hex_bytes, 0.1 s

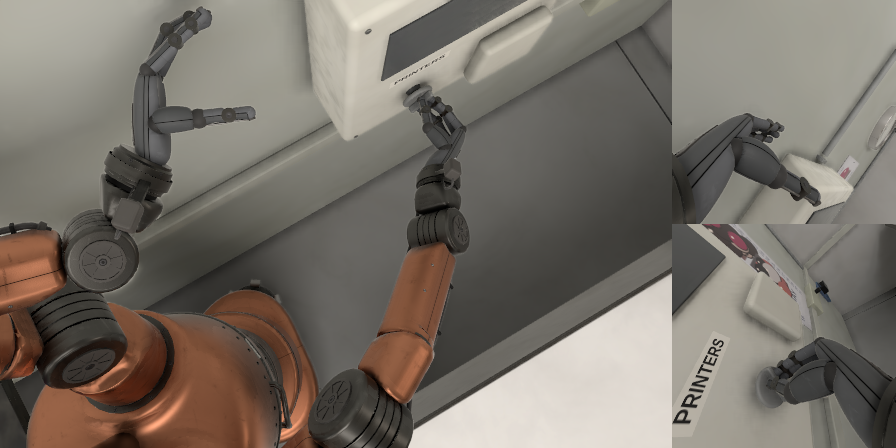R 141 933 322, -49 0 87, 77 47 44, 1, tips 15 31 104, 17 45 105, 5 44 104, -10 41 102. L -107 565 231, 90 -8 42, 43 20 -88, 81, tips 13 10 103, 18 -89 104, 3 -89 105, -11 -90 102. Camera 2292, 0 99 14, 100 0 0

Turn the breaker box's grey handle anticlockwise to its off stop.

8097F48027FF7FB727FFF7F17F480F800800800800800800800800800800800800800800800000800800800800800800800800800800800800
